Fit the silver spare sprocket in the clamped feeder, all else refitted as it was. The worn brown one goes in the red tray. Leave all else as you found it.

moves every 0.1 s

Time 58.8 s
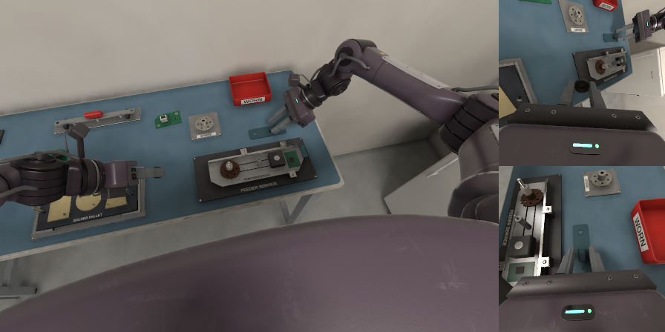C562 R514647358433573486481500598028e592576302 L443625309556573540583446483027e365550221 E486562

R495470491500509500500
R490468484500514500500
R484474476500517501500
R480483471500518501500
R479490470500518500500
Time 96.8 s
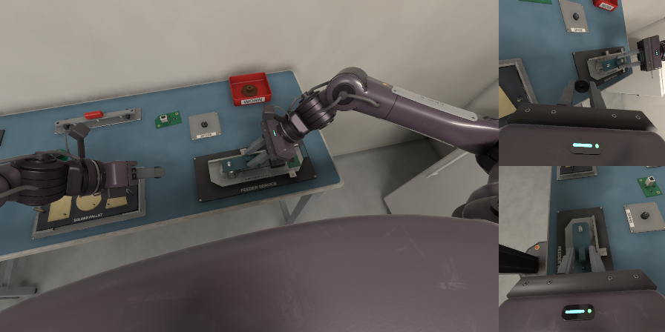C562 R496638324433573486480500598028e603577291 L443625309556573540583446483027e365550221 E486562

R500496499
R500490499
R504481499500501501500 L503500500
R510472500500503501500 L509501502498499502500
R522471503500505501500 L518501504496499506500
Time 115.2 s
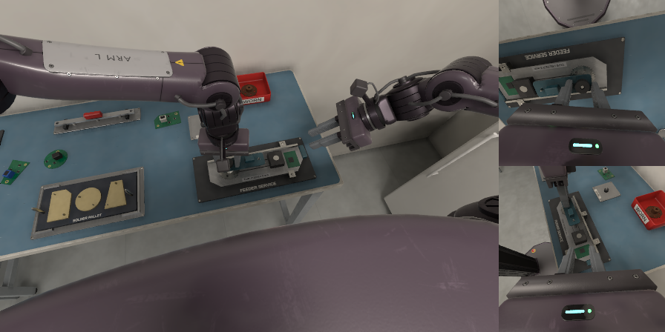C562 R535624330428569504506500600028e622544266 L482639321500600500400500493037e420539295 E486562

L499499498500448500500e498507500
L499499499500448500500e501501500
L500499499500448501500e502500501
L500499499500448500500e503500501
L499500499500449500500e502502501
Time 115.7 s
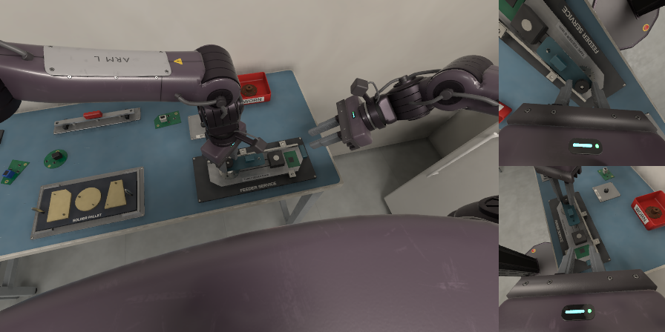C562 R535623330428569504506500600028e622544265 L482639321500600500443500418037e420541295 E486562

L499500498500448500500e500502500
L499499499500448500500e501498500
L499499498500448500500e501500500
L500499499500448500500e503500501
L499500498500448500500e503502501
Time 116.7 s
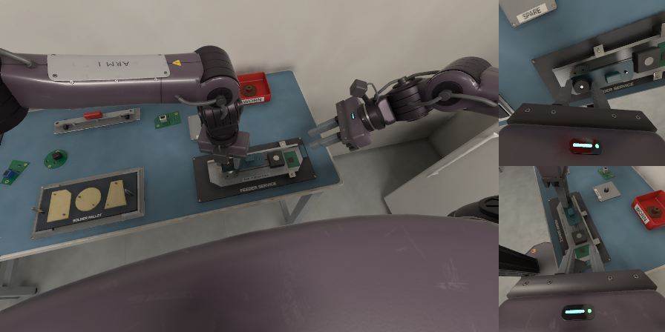C562 R535624330428569504506500600028e622544265 L482639321500600500600500490037e418546294 E486562

L500498499500487500500
hold
L500499499500500500463
L499500499
hold
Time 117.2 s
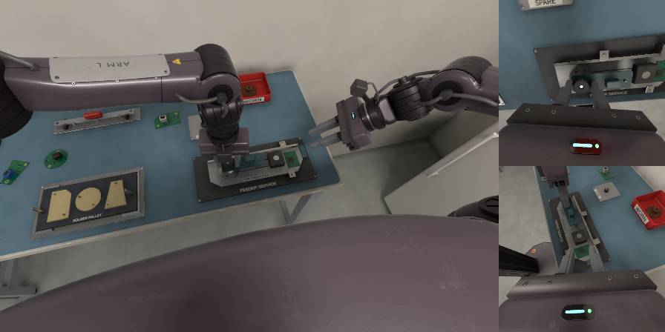C562 R535624330428569504506500600028e622544265 L482639321500600500600500502037e418547294 E486562

hold
hold
hold
L500499499500502500500
L500499499500518500500
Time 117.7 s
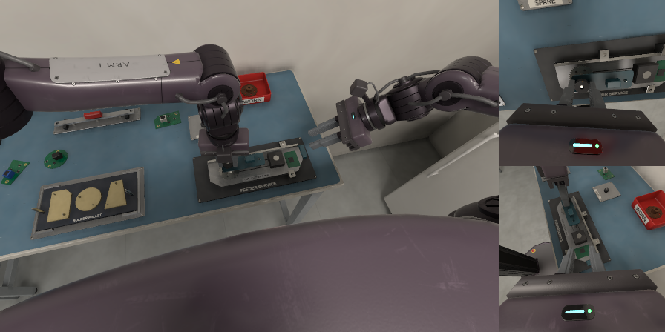C562 R535624330428569504506500600028e622544265 L482639321500600500600500501026e418547295 E486562

L500499499500539499500e504488501
L500499499500550499500
L500499499500553500500
L500499498500553499500e506485500
L500499498500553499500
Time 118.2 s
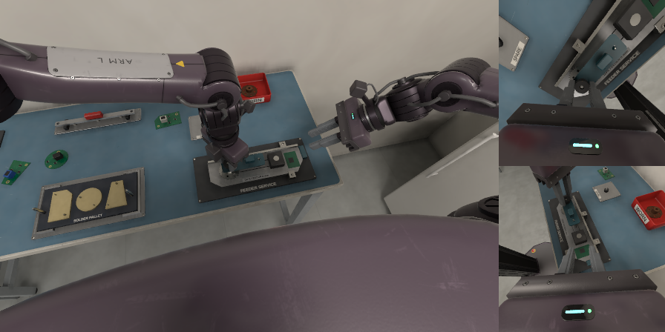C562 R535624330428569504506500600028e622545266 L482640321500600500571500430026e421540295 E486562

L500499498500553500500
L500499498500552500500e509486500
L500499498500552499500
L500499498500553499500e510485499
L500499498500553500500
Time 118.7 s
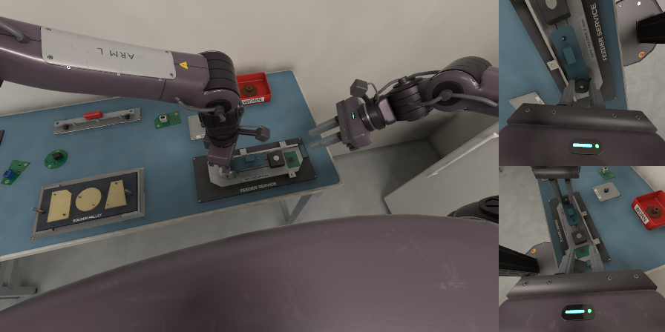C562 R535624330428569504506500600028e622544265 L482640321500600500479500402026e425531294 E486562

L500499498500553500500
L500499498500553500500e513485498
L500499498500553500500
L500499498500552500500e515484497
L500499498500552500500
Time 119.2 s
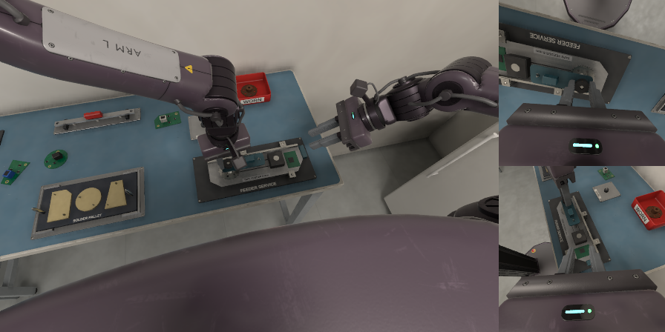C562 R535624330428569504506500600028e622544265 L482640321500600500403500476026e431522292 E486562

L499499498500552500500e508493498
L499499498500553500500e502501500
L499499498500553500500e500503501
L499499498500552500500e501502501
L499499498500552500500e501502501
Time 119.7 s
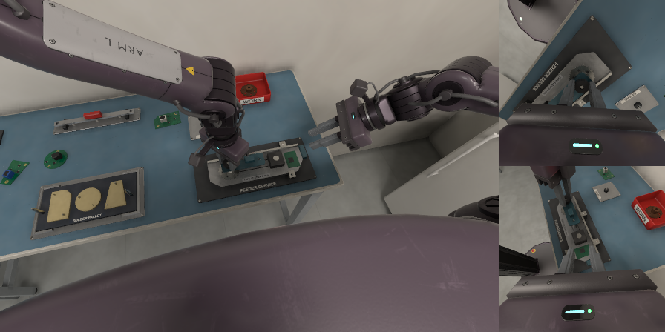C562 R535624329428569504506500600028e622544265 L482640321500600500428500569026e433520292 E486562

L499499498500553500500e500505502
L499499498500552500500
L499499498500552500500e504500500
L499499498500552500500e499504501
L499499498500553500500e499505502
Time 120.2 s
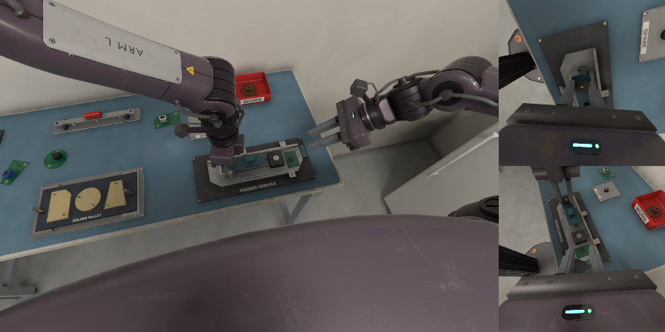C562 R535624329428569504506500600028e622544265 L482639321500600500510500599026e432520292 E486562

L499499498500553500500e502501501
L499499498500552500500
L499499498500549500500
L499499499500545500500
L499499499500540500500
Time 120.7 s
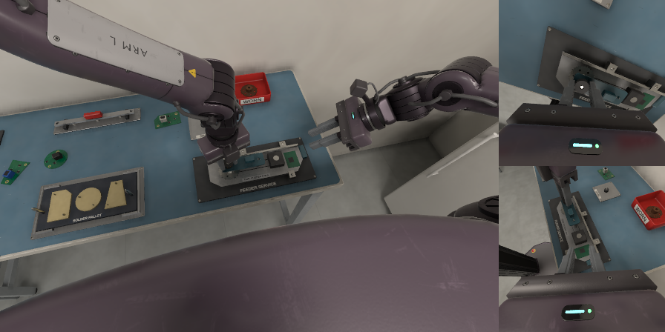C562 R535624330428569504506500600028e622544265 L482640321500600500588500548026e436516291 E486562

L499499499500535500500
L499499499500529500500e521489494
L500499499500524500500e535482489
L499499498500515500500e530486490
hold
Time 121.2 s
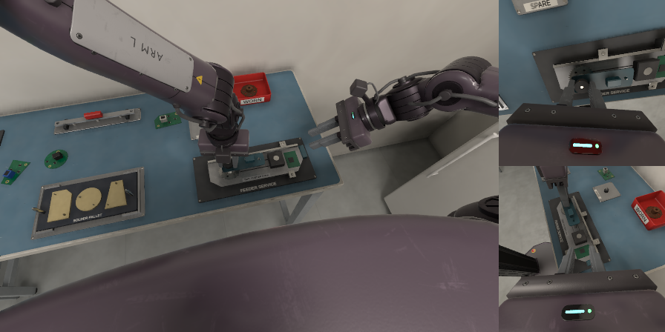C562 R535624330428569504506500600028e622544266 L482640321500600500600500496027e448509286 E486562

L499499499500502500500
hold
L499499499501501500516
hold
hold
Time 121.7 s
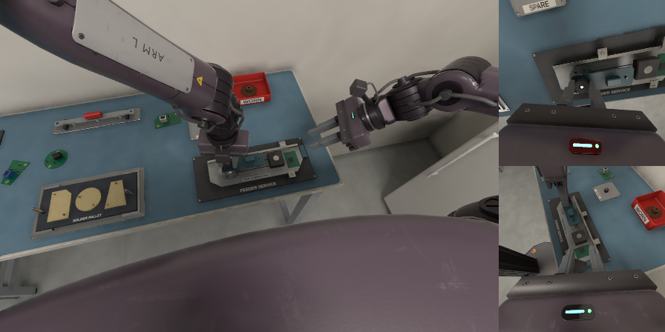C562 R535624330428569504506500600028e622544266 L482640321500600500600500494026e449509286 E486562

hold
hold
hold
hold
L500494499
L499488499
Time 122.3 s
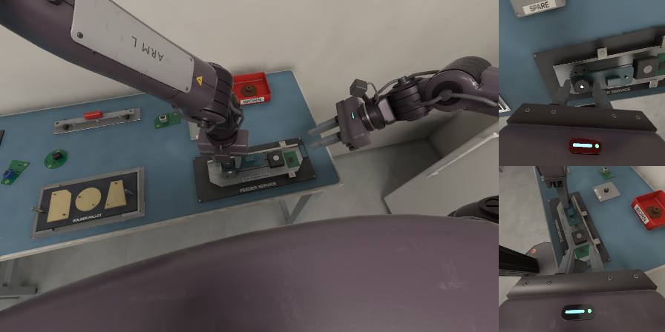C562 R535624330428569504506500600028e622544266 L482639321500600500600500493042e449508286 E486562

L498482498500496497500e485492496
L497479498501491493500e467492497
L493478500501488490500e459493496
L489480501501487489500
L488483501502487488500
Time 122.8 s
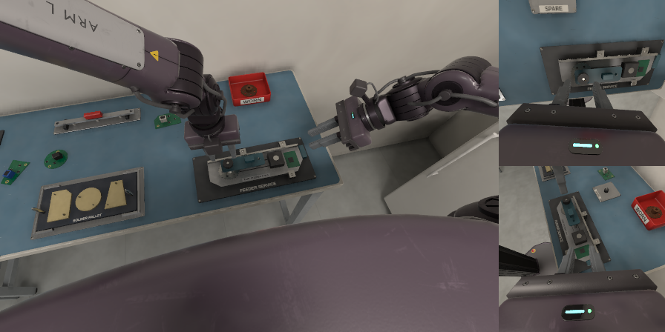C562 R535624330428569504506500600028e622544266 L480628322514599503599486509042e432503282 E486562

L487486502502487488500
L486489502501487488500
L484491502501486489500
L483493501502486489500
L484493502502487488500e461511486
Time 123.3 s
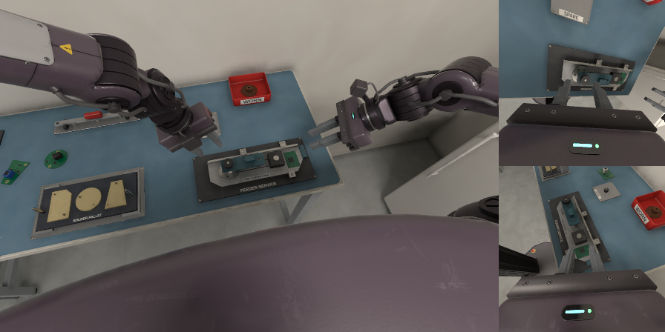C562 R535624330428569504506500600028e622544266 L473623323532594511589467531042e410503276 E486562

L483494502502487488500e457518485
L482495502502487488500e456522482
L481495503502487489500e458525480
L481496503501487489500e460527477
L481496503501487489500e464528475
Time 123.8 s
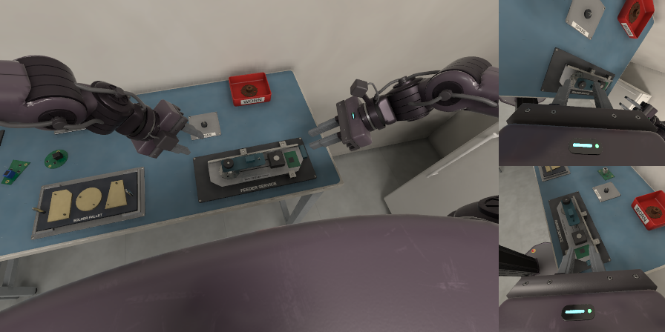C562 R536624330428569504506500600028e622544266 L462620326549584525566446552042e386515265 E486562

L481495502502488490500e469527473
L483495502502490492500e477522477
L486497502501493494500e484517483
L491498501500496496500e490512489
L494498501500498498500e494509493
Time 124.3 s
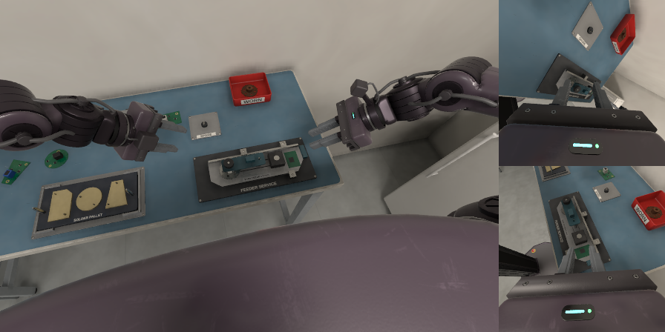C562 R536624330428569504506500600028e622544266 L455618328555576535549437560042e374526253 E486562

L497499500500499499500
hold
hold
hold
hold
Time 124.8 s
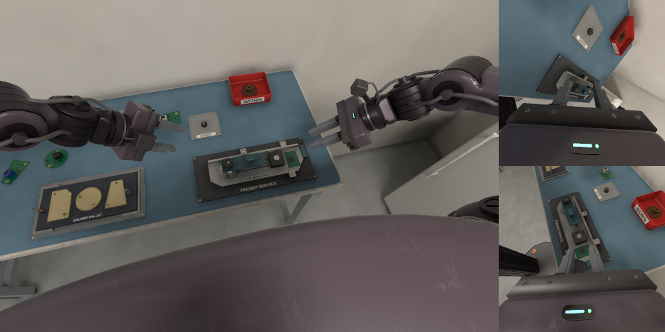C562 R536624330428569504506500600028e622544266 L454618328555575535548436561042e373527252 E486562

hold
hold
hold
hold
hold
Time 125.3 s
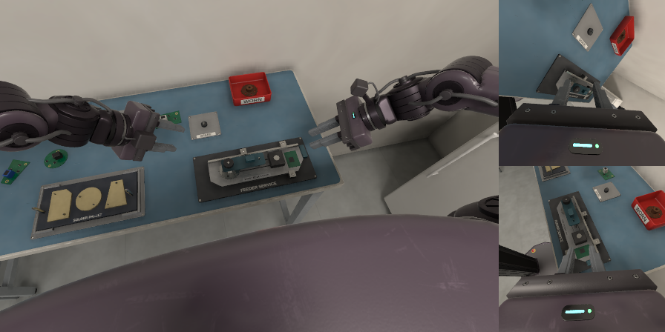C562 R536624330428569504506500600028e622544266 L454618328555575535548436561042e373527252 E486562

done
